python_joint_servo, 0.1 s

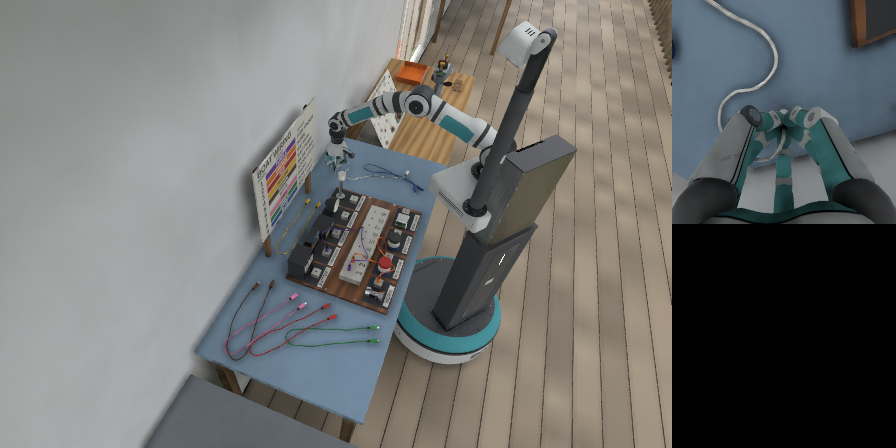R joints -33 65 63 1 52 -21, 625 380 844, -1 1 -100, 60 80 0, 7, tips 0 -12 145, 11 -4 145, 6 9 144, -7 9 145, -11 -4 145. Torso joints 734. Base. Camera -698 1191 2196, 55 -35 -76, -49 -87 4
arm.servo_j([-0.583, 1.135, 1.097, 0.023, 0.911, -0.360])
arm.gripper.move(0.007)
arm.move_thumb(0.000, -0.012, 0.145)
arm.move_index(0.011, -0.004, 0.145)
arm.move_middle(0.006, 0.009, 0.144)
arm.move_ring(-0.007, 0.009, 0.145)
arm.move_little(-0.011, -0.004, 0.145)
torso.move(0.734)
base.move(0.000, 0.000, 0.000)

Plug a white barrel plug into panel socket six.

arm.servo_j([-0.585, 1.137, 1.096, 0.019, 0.911, -0.354])
arm.gripper.move(0.000)
arm.move_thumb(0.000, -0.009, 0.145)
arm.move_index(0.006, -0.002, 0.143)
arm.move_middle(0.004, 0.006, 0.143)
arm.move_ring(-0.004, 0.006, 0.143)
arm.move_little(-0.007, -0.002, 0.143)
